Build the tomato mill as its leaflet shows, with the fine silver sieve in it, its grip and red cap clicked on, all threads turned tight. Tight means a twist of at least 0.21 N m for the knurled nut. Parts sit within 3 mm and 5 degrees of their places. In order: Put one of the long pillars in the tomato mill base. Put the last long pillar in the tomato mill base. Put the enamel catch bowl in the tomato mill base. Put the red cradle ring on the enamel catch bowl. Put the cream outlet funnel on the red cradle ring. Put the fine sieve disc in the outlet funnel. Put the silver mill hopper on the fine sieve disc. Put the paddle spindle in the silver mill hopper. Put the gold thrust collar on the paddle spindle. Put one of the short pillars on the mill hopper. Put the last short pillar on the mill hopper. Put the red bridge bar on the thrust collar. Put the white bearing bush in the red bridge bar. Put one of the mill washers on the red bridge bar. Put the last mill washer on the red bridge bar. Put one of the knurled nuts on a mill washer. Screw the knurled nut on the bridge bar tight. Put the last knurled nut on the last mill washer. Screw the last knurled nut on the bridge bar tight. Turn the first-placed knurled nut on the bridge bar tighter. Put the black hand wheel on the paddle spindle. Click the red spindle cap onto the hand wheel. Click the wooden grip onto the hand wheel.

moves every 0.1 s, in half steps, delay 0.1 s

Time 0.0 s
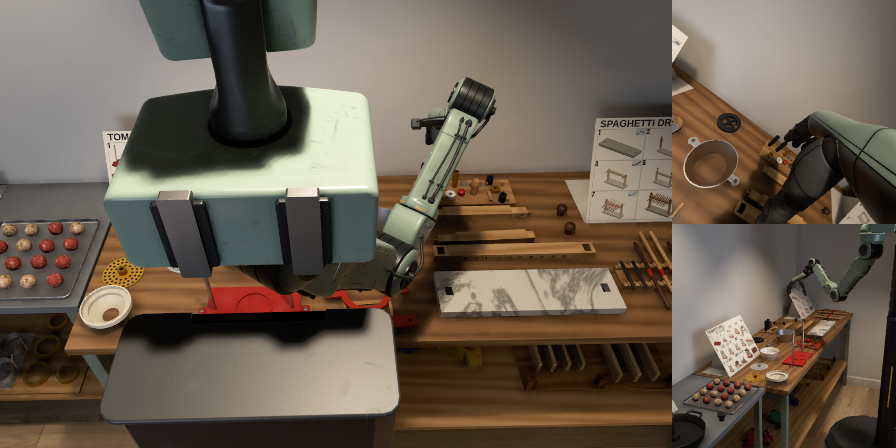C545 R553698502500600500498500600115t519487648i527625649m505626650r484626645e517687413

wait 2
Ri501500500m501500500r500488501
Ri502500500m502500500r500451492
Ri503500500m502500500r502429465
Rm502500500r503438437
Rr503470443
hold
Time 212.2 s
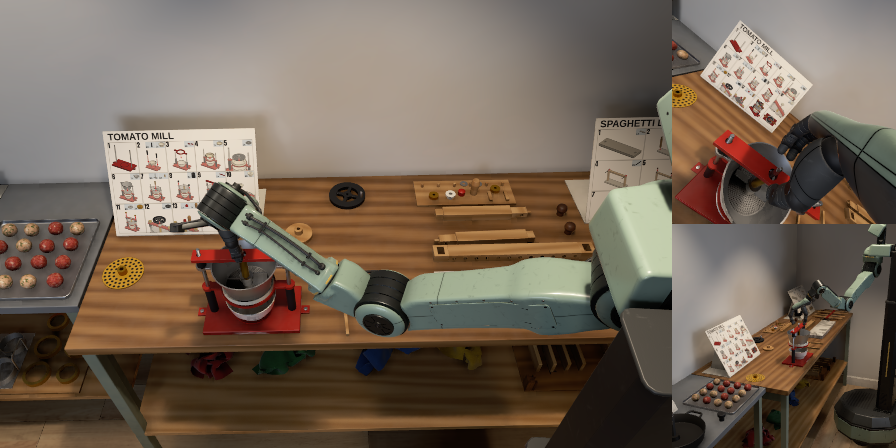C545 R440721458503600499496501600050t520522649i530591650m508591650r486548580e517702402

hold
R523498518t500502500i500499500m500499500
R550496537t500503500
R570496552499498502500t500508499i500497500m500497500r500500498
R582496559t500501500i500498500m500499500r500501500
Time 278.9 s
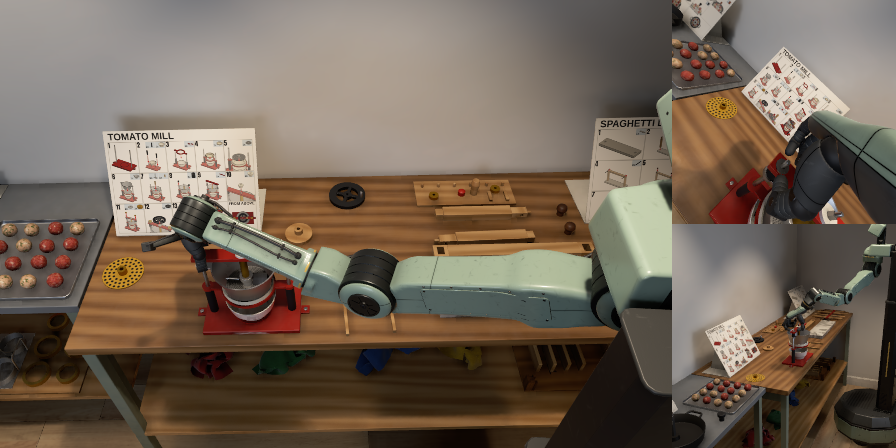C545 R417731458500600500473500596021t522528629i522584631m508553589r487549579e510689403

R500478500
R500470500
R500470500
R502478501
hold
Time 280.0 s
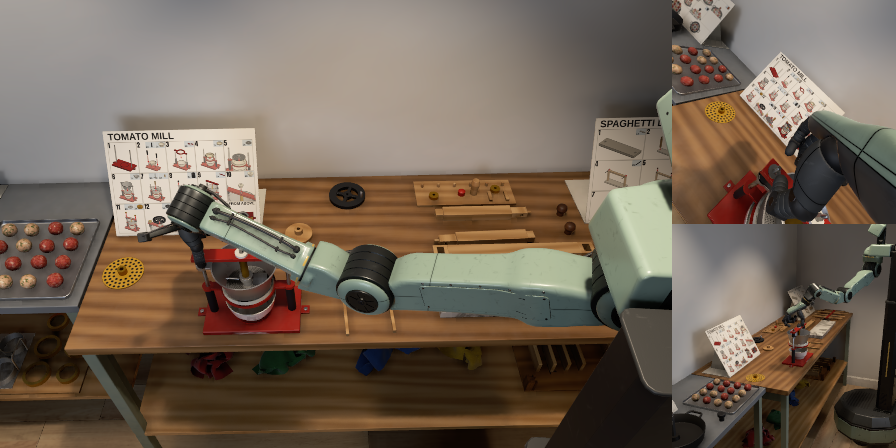C545 R417725458500600500473500596023t522527631i522587635m508553589r487549580e509686403

Rt502467518i498533515
Rt499467509i500526506
Rt497479501
Ri500507499
Rt498496499
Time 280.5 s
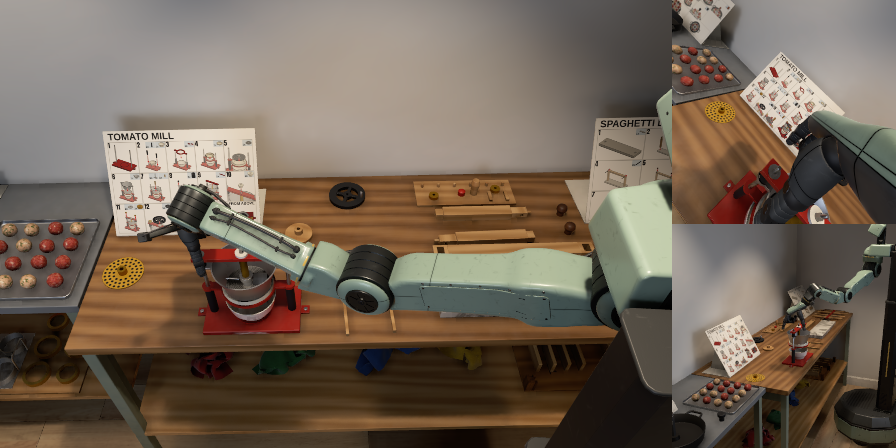C545 R417725458500600500473500596080t521489648i520623649m508553589r487549580e509686403

hold
hold
R521488511t500503501i500497501
R546474525500502500500t500507501i500494501
R567462538500504500500t500510501i500491501
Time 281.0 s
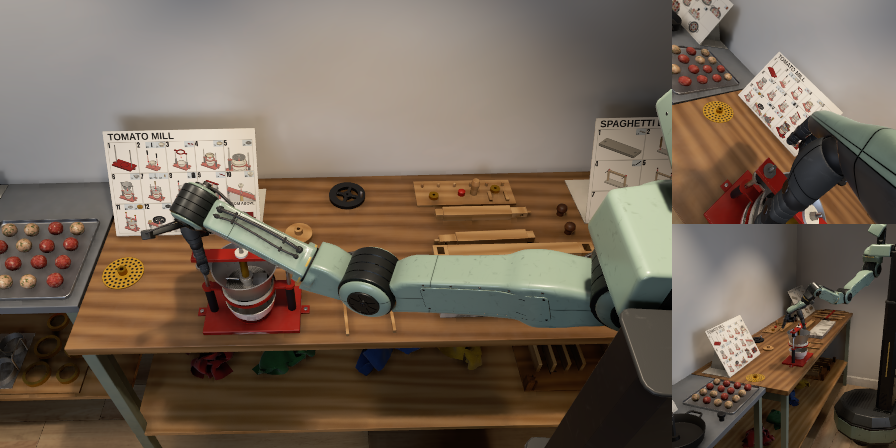C545 R422722461500600501474499596077t520490648i520620650m508553589r487549580e512691404

R580456543498504499500t499511500i499490500
R585454545498504499500t499511500i499490500
R584454547t500511500i500490500
R583454546499504497500t500511500i500489500
R584454547t500511500i500490500
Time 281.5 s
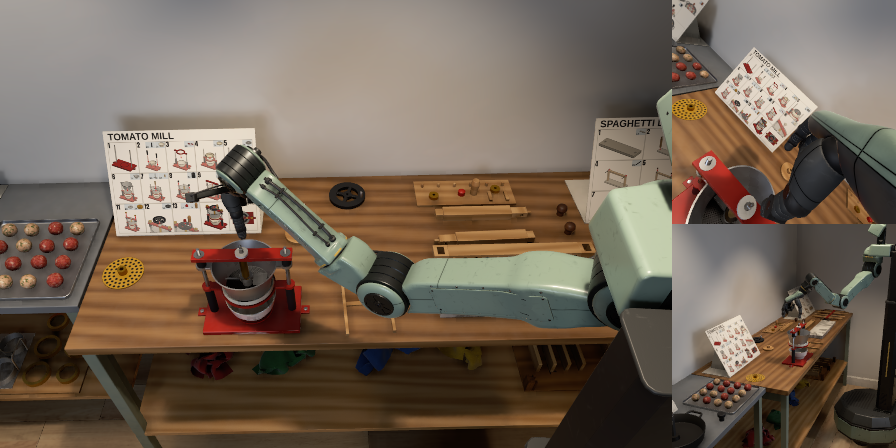C545 R444709473499600500477500597052t520507649i519603650m508553589r487549580e520700412

R584456547499504497500t500511500i500490500
R584462547501504498500t500510500i500490500
R584472547501504498500t500510500i500495500
R587486546499504497500t500502500i500495500
R587502546499504497500t500503500
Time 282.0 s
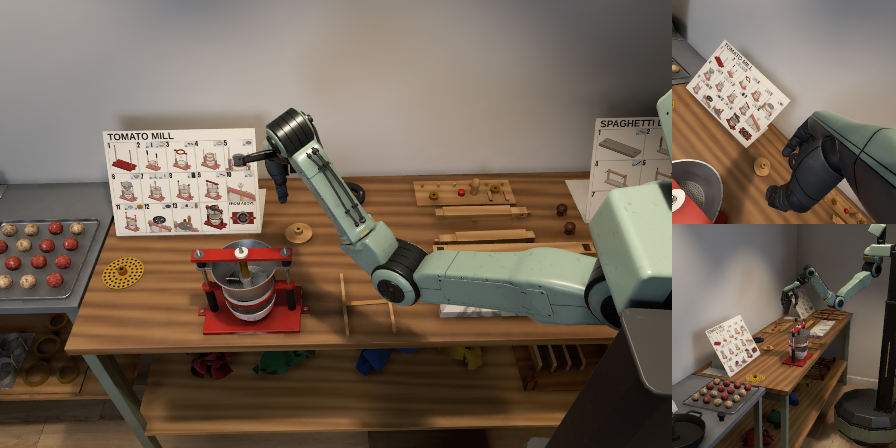C545 R468701486499600500480499598031t519522649i519592650m508552589r487549580e529705422

R584514547t500499500i500497500
R584526547498504499500t500505499i500493499m500500498r500500498
R584534547498504499500t500502500i500499500m500500501r500499500
R586538548501504498500m500500501r500500501
R586540548501504498500i500502500r500500501
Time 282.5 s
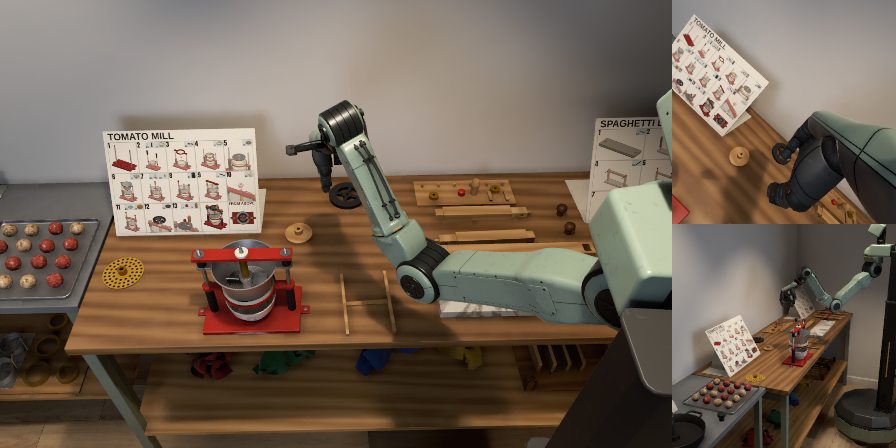C545 R492708499500600500484500599027t520524649i520588650m508552589r487548580e543715429

R584540547500504500500
R584538547500504500500
R586538548500504500500
R587540546500504500500
R585538545501504498500
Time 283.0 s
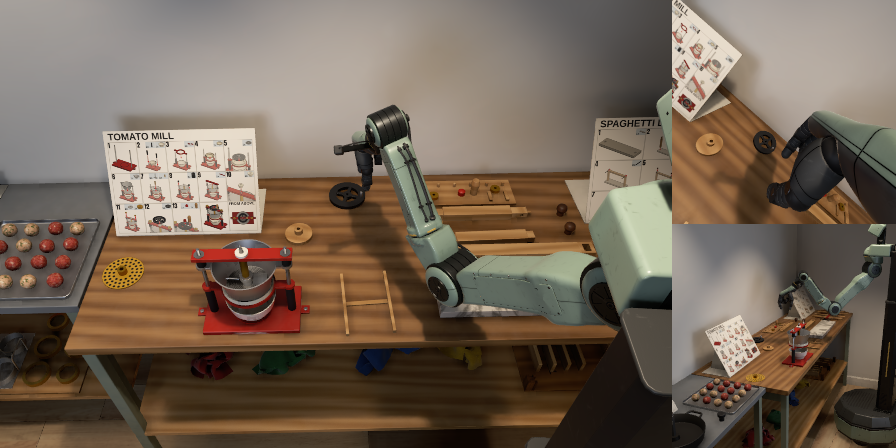C545 R514718511499600500487500599028t519523649i520589650m508552590r487548580e556722432

R584538547501504498500
R584540547500504500500
R585540545500504500500
R585540545500504500500
R584538547502504501500
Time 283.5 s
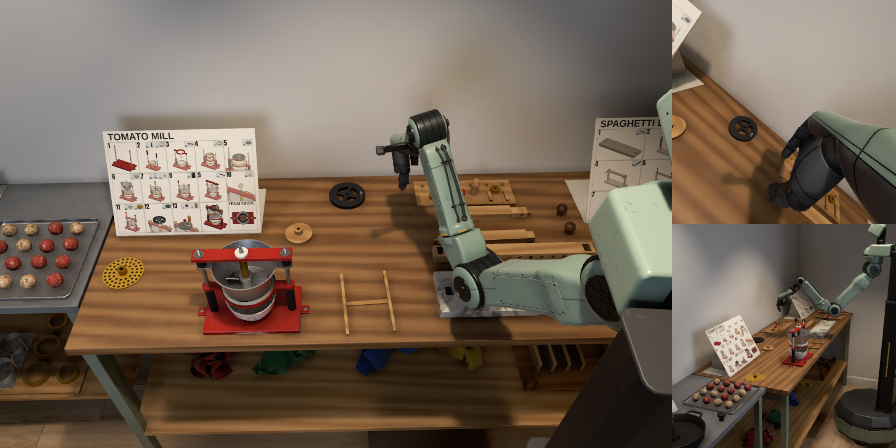C545 R538730523500600499490501600028t519523649i520589650m508552590r487548580e571727434

R584538547502504501500
R584538547501504498500
R584538547501504498500
R585540545502504501500
R585542545502504501500
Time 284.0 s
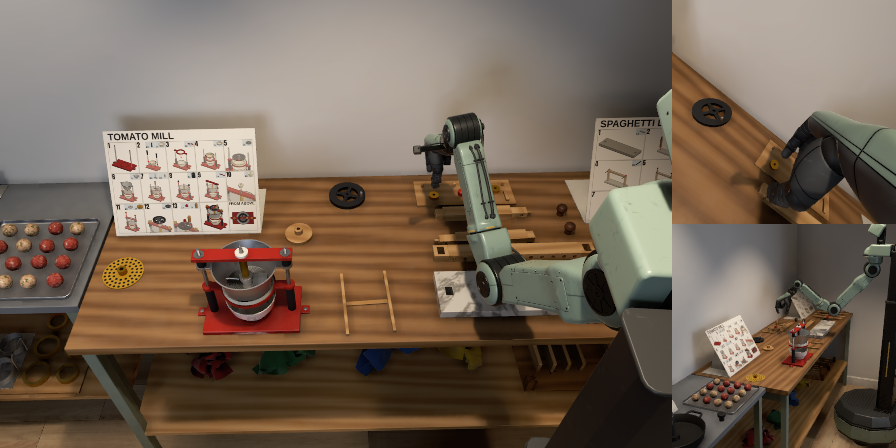C545 R562741536500600499494501600028t519523649i520589650m508552590r487548580e584729436

R583544545502504501500
R583544546503504499500
R581544546503504499500
R583546546502504501500
R583546545502504501500
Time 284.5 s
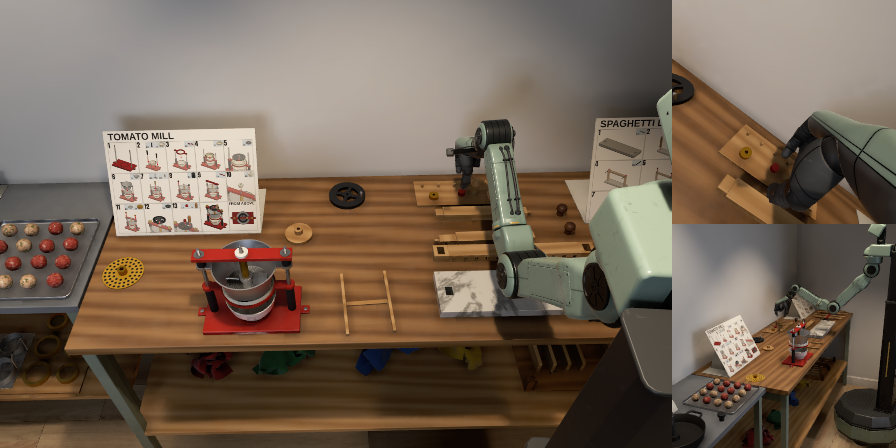C545 R588754550499600499497501600028t519523649i520589650m508552590r487548580e597728440

R583546545501504498500
R581544546503504499500
R581544546503504499500
R577542544503504499500
R560534533
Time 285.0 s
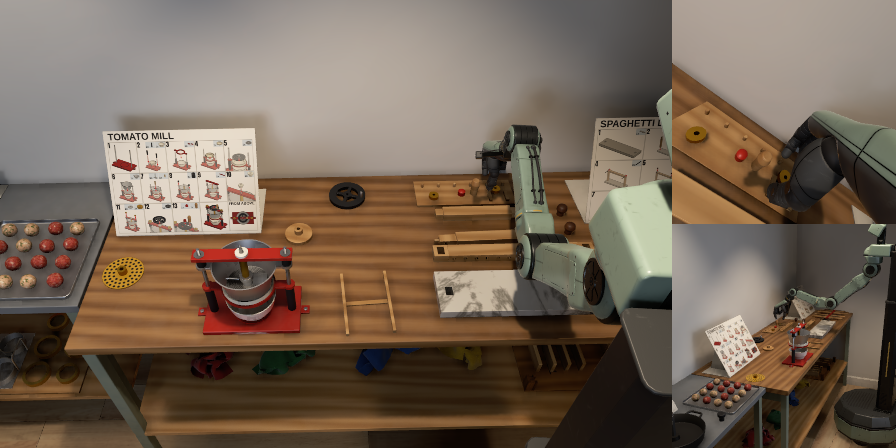C545 R611767563500600499501501600028t519523649i520589650m508552590r487548580e607720448

R540522523503502499500
R521510513
hold
R500500500
hold
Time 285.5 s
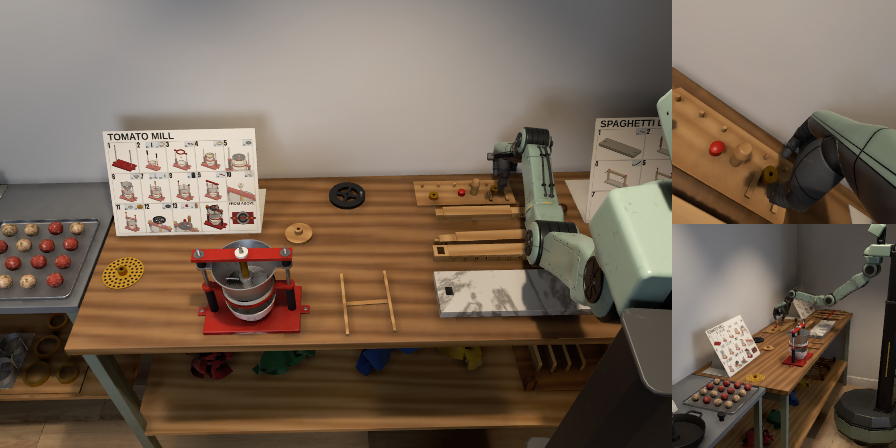C545 R616771566500600500502500600028t519523649i520589650m508552590r487548580e610717450

hold
hold
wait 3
R497516501
R497530501
R497534501
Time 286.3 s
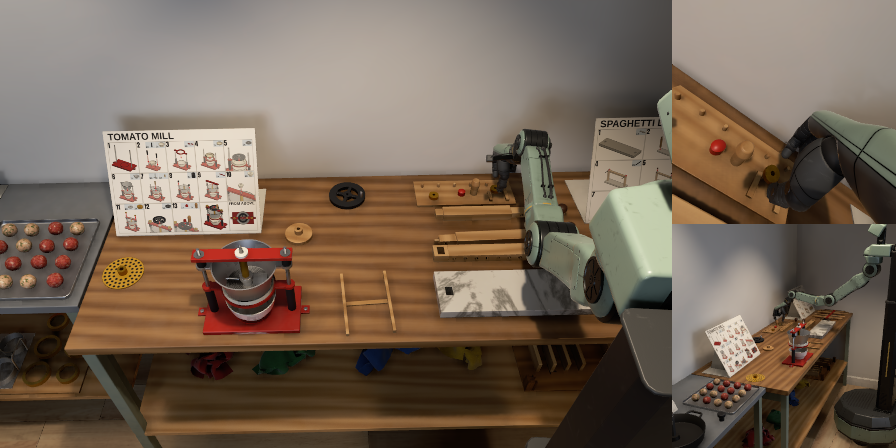C545 R616774566500600500502500600028t519523649i520589650m508552590r487548580e610717450

R500530500
R500522500
R500514500
R500508500
hold
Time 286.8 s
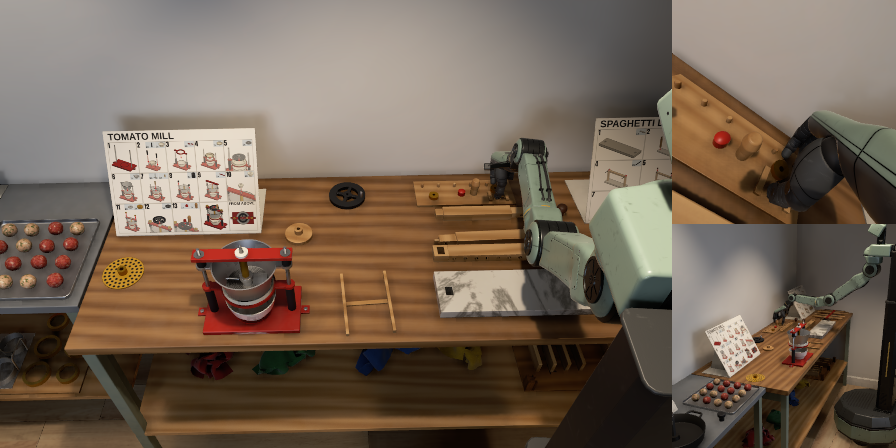C545 R616779566500600500502500600028t519523649i520589650m508552590r487548580e610717450

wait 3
R500504500
hold
hold
Rt500504500i500497500
Rt500506500i500495500
hold
Rt500506500i500495500
Rt500506500i500495500
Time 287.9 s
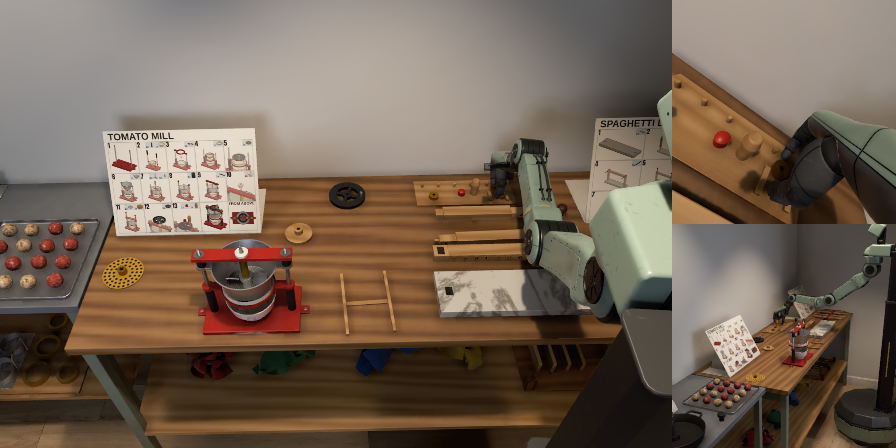C545 R616779566500600500502500600022t519527649i520584650m508552590r487548580e610717450

Ri500495500
Rt500506499i500495500
Rt500507499i501495500
Ri501495500
Rt500500499i500499500
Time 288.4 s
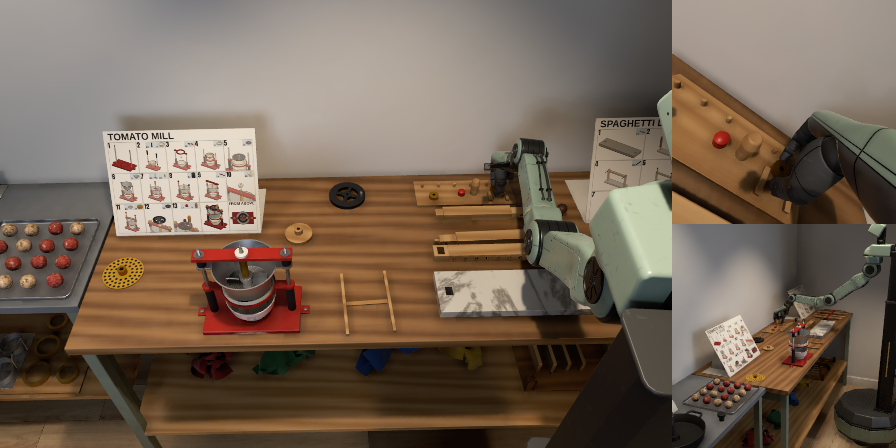C545 R616779566500600501502499600013t519533649i521579650m508552590r487548580e610717450

R499504497t501505499i501494498m500500498r500500499
Rt501511497i501488496m500499496r500500496
Rt501515496i502484495
Rt502515496i502486496m500500496r500500496
R500490500m500500496r500500497
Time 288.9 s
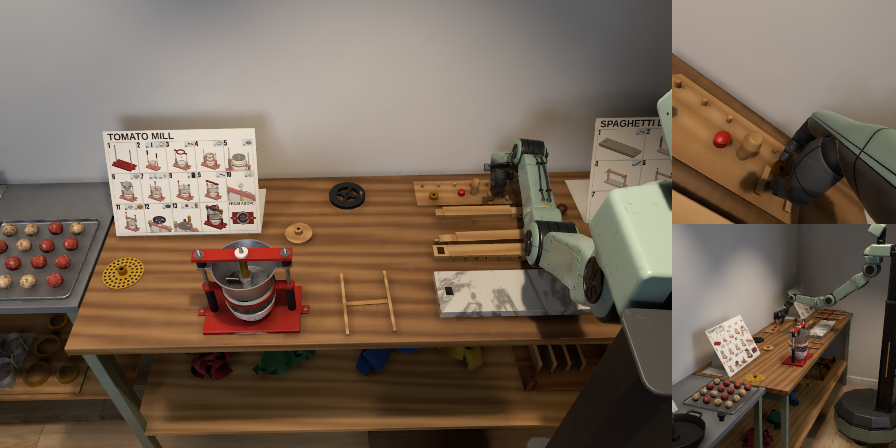C545 R616780566500600500502500600011t519534648i521576649m508552586r487548576e610717450

R500466500m500500496r500500497
R489442496500498500500m500500496r500500497
R467428485500494500500m500500496r500501497
R444430473499490502500
R425440466497488501500m500500496r500501497
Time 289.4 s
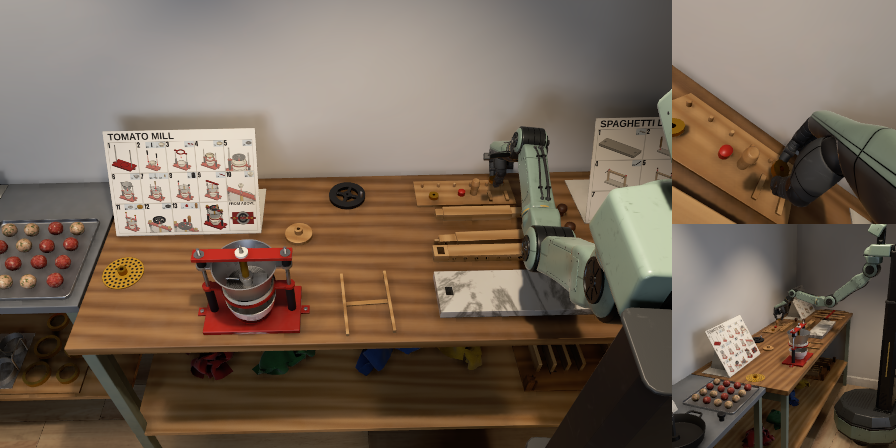C545 R609765563500600501498499600011t519534648i521577649m508552580r487549571e607721447

R418444463498486499500
R416446462498484499500m500501498r500501497
R416446462497484501500
R417446460497484501500t503514497m500502499r500502499
R417446460497484501500
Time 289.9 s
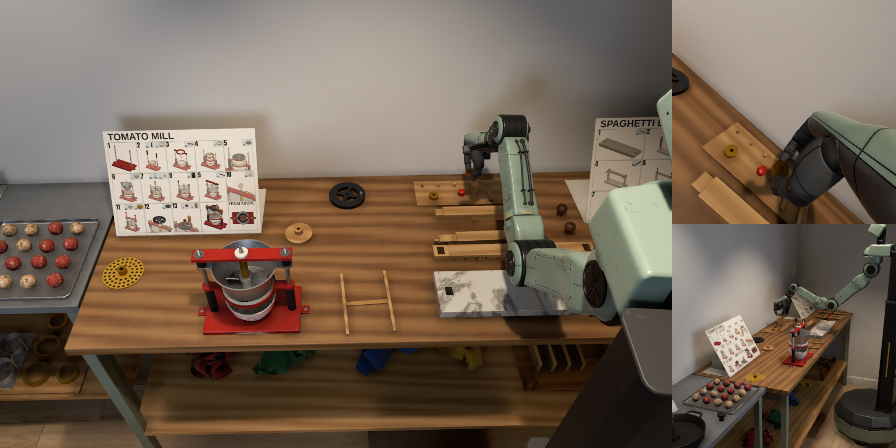C545 R586750552500600501484499599012t519534648i521577649m508553577r487551568e598725443

R416444462497486501500
R416444462497486501500
R416444462498484499500
R416444462500484500500
R417444460499484502500
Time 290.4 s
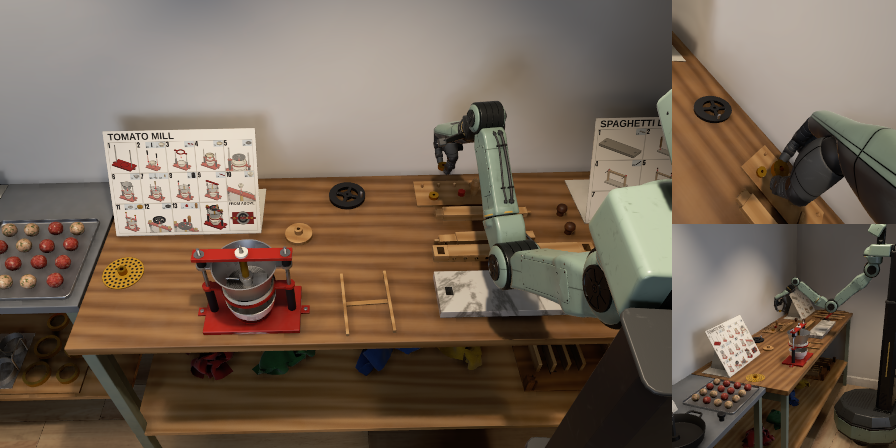C545 R563734542500600501470499595012t519534648i521577649m508554576r487552568e589725443

R417446460497484501500
R416444462497486501500
R417446460497486501500
R418450458498484499500
R420456453500484500500
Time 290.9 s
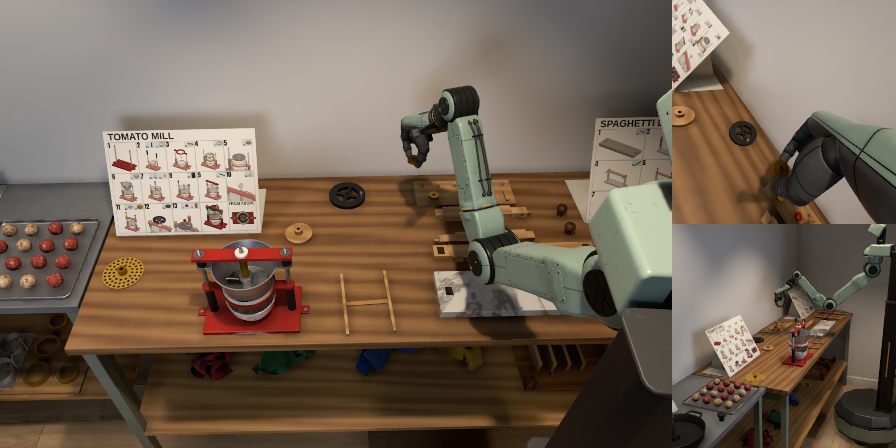C545 R540720530500600500457500590012t519534648i521577649m508554576r487552568e577720445

R422464447499484502500
R423474441497484501500
R425486435498484499500
R427494430500484500500
R429498426499482502500
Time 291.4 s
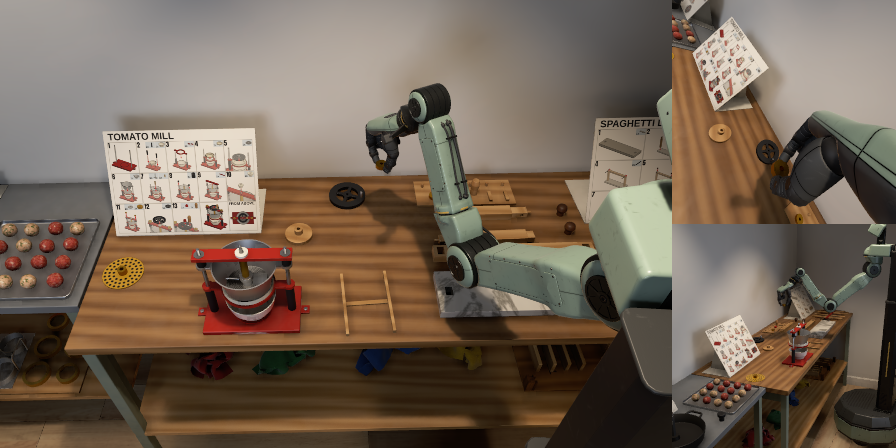C545 R519714513500600501443500582012t519534648i521577649m508554576r487552568e566720440

R429500424497482501500
R427502423498482499500
R427502423500482500500
R427502423499484502500
R429502424497484501500
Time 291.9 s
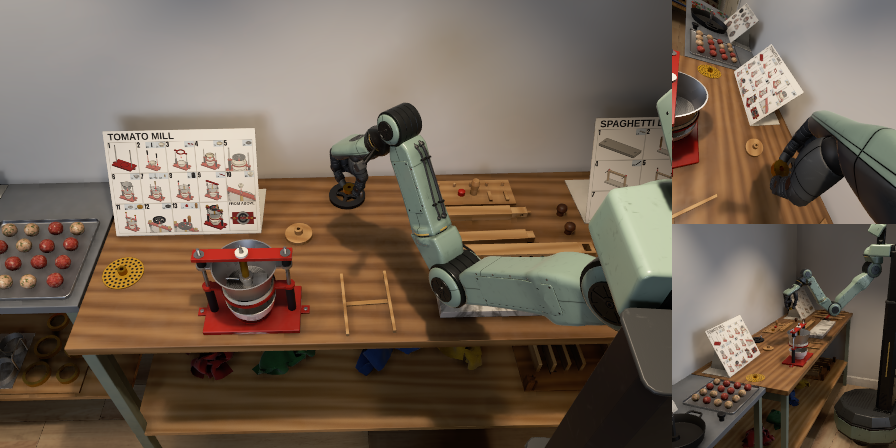C545 R498714492500600501430499572012t519534648i521577649m508554576r487552568e556723430

R430502422498482499500
R428502421500482500500
R427502423499484502500
R429500424499484502500
R431500425499482502500
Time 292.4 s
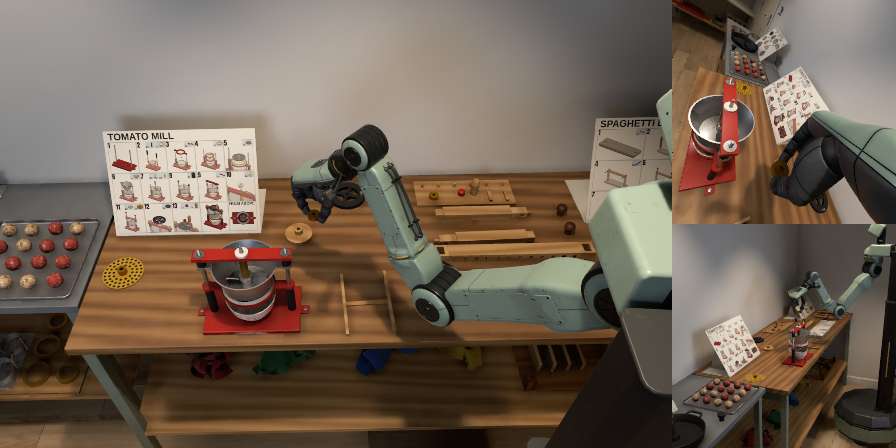C545 R478715471500600501420500559012t519534648i521577649m508554576r487552568e546724420

R440502435500484500500
R455502452498490499500
R473500472497494501500
R489498489
R499498497
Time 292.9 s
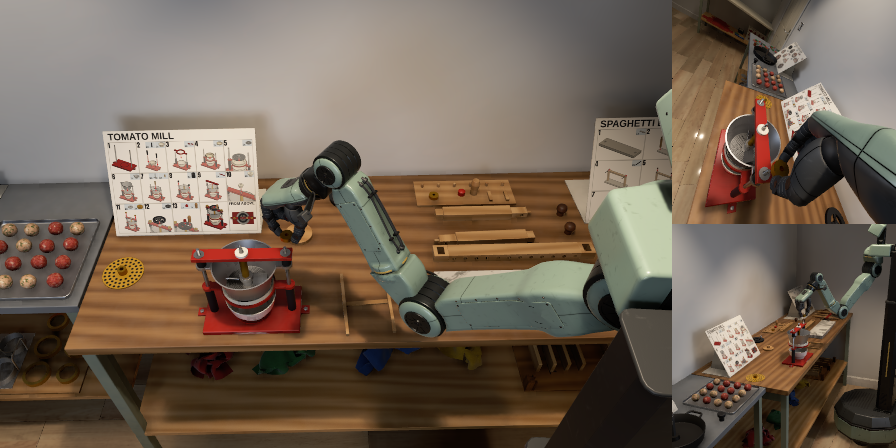C545 R467715459500600500415500552012t519534648i521577649m508554576r487552568e541723415

hold
Rt504514497i502487497r500500499
hold
R500500500
hold
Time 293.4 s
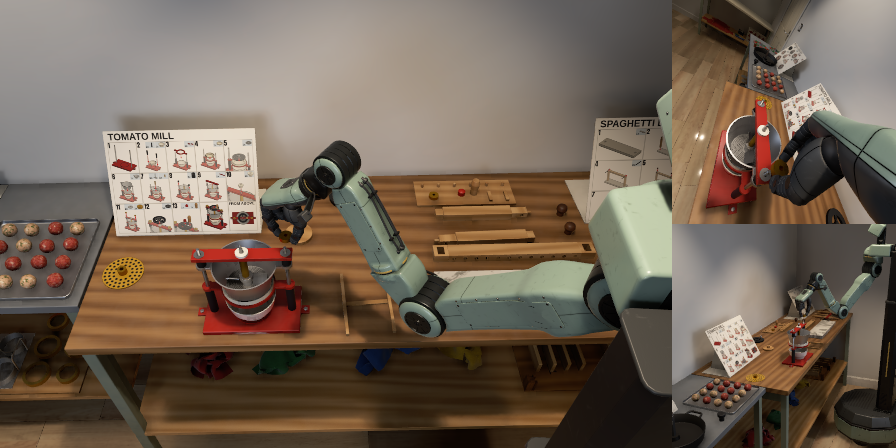C545 R467715459500600500415500552012t521534649i521577650m508554576r487552567e541723415

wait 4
R500498500
Rt501513496
hold
hold
R496514499
R492528499
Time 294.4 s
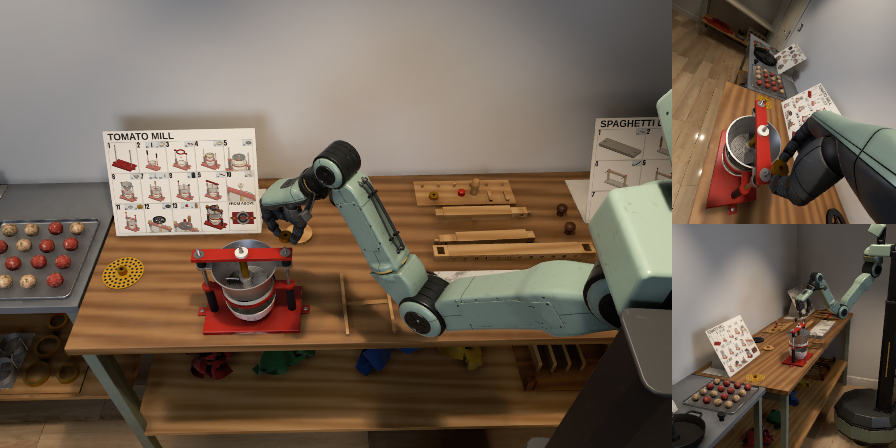C545 R467715459500600500415500552012t520534648i521577650m508554576r487552567e541723415

R494528500
R497520501
R500516500
R500512500
R500506500
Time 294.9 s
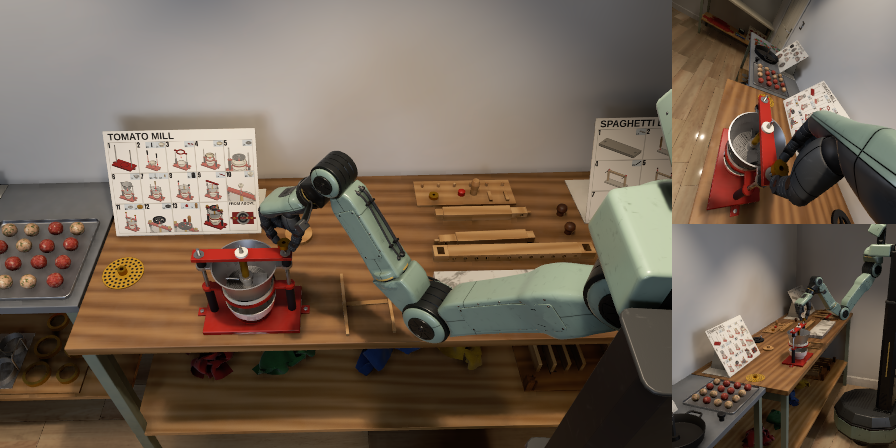C545 R465722459500600500415500552012t520534648i521577650m508554576r487552567e543726413

hold
hold
R500506500
R500512500502508501500
R500510500500532500500
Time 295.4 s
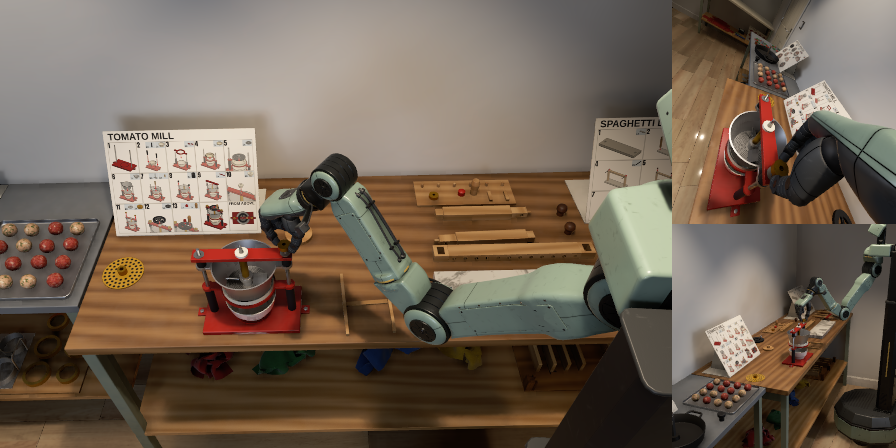C545 R465723459500600500415500553012t520534648i521577650m508554576r487552567e544727412

R501504498500556500500
R501500498500574500500
R501500498501580498500
R501500498501570498500
R501500498501554498500
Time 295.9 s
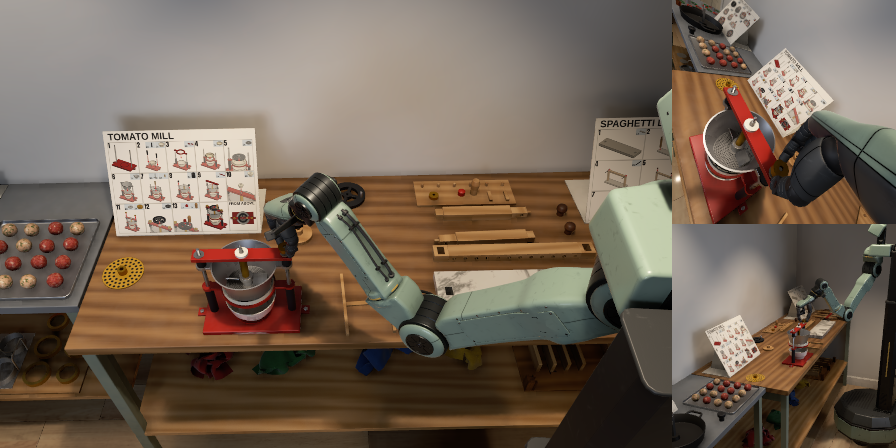C545 R466724459499600499454500589012t519534648i521576650m508554576r487552567e539726405

R501500498501530498500
hold
hold
hold
R500500500500500500500
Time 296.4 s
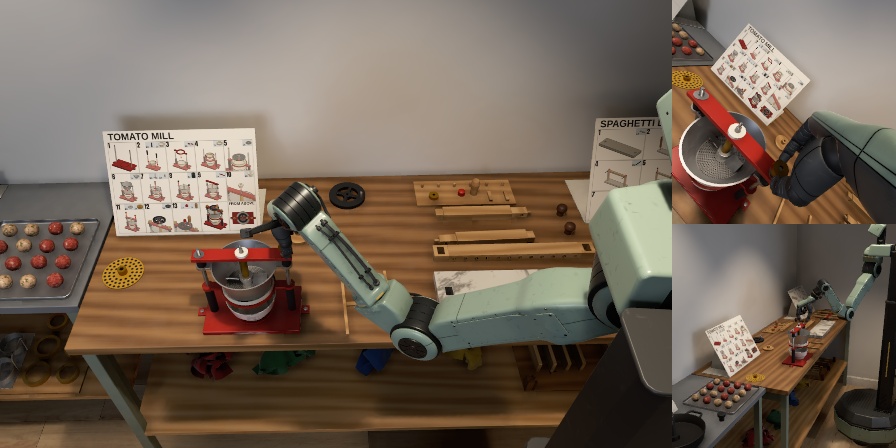C545 R466724459500600500477500597014t519533648i521578651m508554576r487552567e535724403

Rt502507498i501494498
Rt500501500i500500501
Rt500499500i500501500
hold
Rt500499500i500500499
Ri500501500
Rt500495500i499505500m500500501r500500501
Rt501491500i499510500m500499506r500498506
Rt501493500i499508500m500498509
Rm500498509r500499506
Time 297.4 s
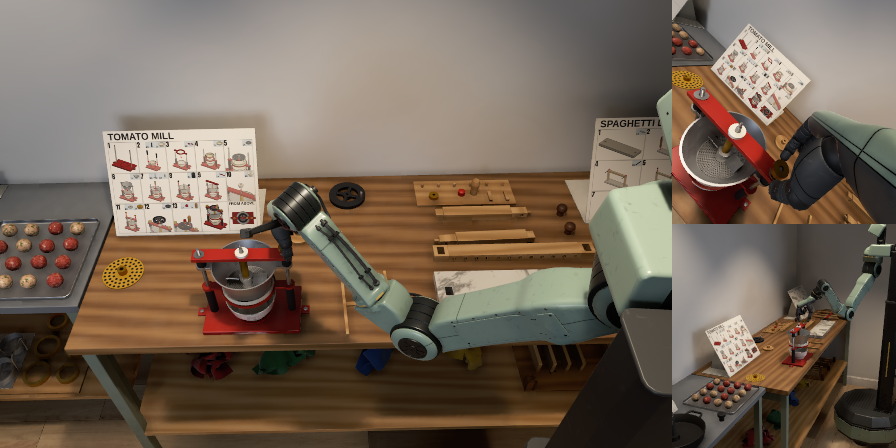C545 R466724459500600500478500597026t519525648i520587650m508553581r487550572e535724403

Rm500500507r500499506
Rm500500505r500499506
Rr500499505
hold
R499500504
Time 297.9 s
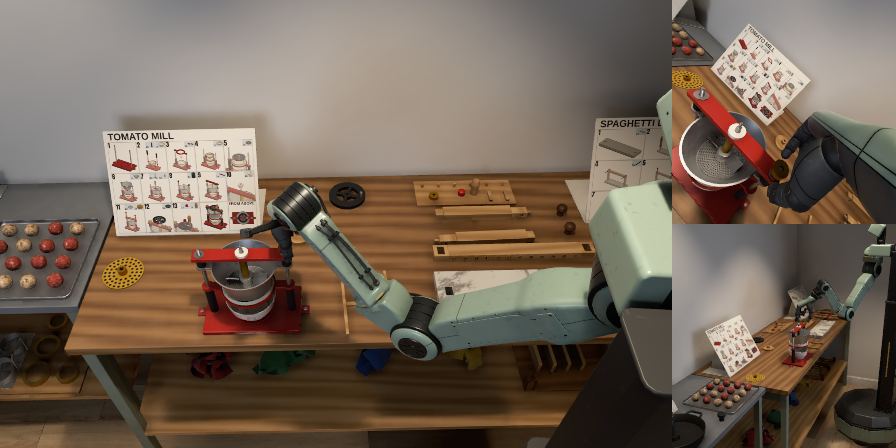C545 R466724459500600500478500597027t520524648i520588650m508552589r487549579e535724403

R495502513
R487504516
R477502514
R472500515
R474498522t500504500
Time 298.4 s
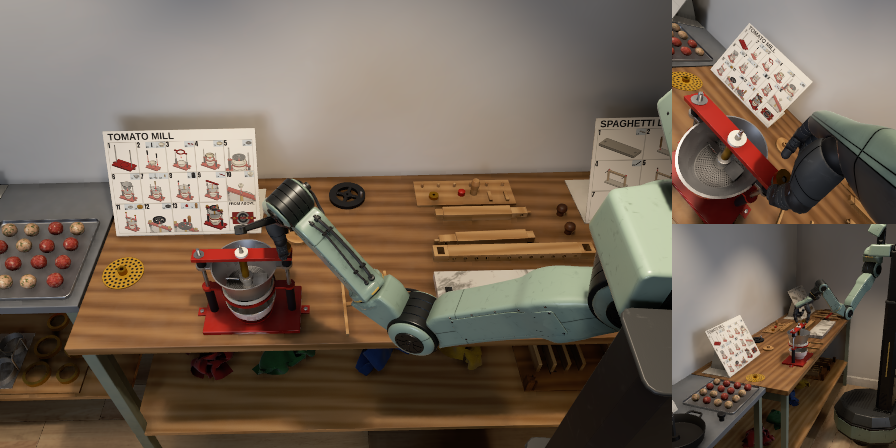C545 R461725462500600500477500597030t519520649i520588650m508552589r487549579e533721405

R485500531
R498500538t500507500
R511500537t499508500
R523500529t496507500
R532500517
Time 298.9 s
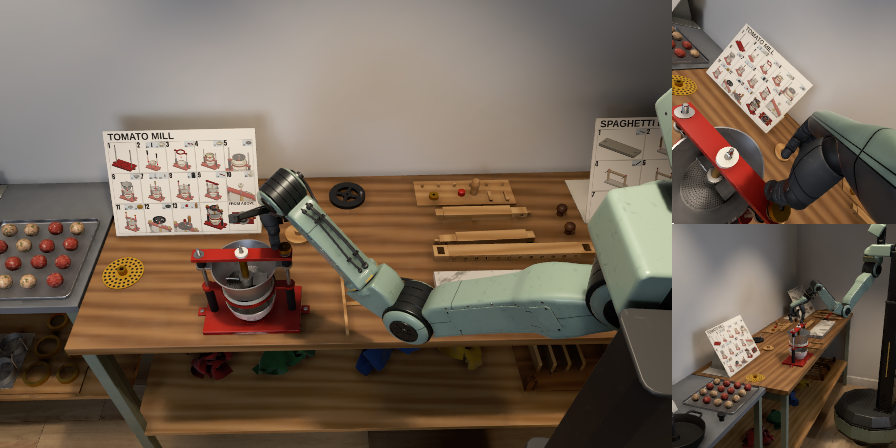C545 R460725470500600500478500598023t524528649i520588650m508552589r487549579e533718409

R536500502t493500500
R535502488t494497500
R529502477t494494500
R517502468t497492500
R505502461t499491500
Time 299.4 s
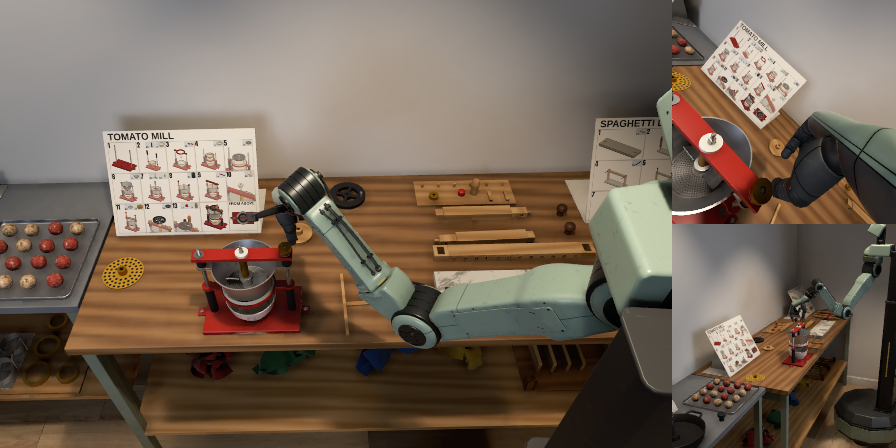C545 R468724469499600500478500598019t516532648i520588650m508552589r487549579e536722408

R492502462t502491501
R480502468t503492501
R473500482t505495501
R467500495t506499500
R470500510t504501500
